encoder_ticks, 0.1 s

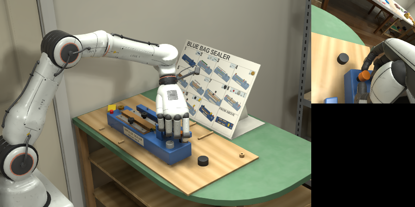R joints -1 29 85 -66 106 95, 608 -122 81, -1 -2 -100, -49 -87 2, 16, tips 22 40 154, 29 91 157, 9 63 102, -14 58 91, -31 57 82. Torso joints 457. Base. Camera -321 -1293 960, 52 73 -44, 80 -60 -5
2039,2381,3021,1302,3250,3127,16,22,40,154,29,91,157,9,63,102,-14,58,91,-31,57,82,457,0,0,2048

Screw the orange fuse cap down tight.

2039,2381,3021,1302,3250,3127,7,8,47,154,41,85,157,9,63,102,-14,58,91,-30,57,82,457,0,0,2048
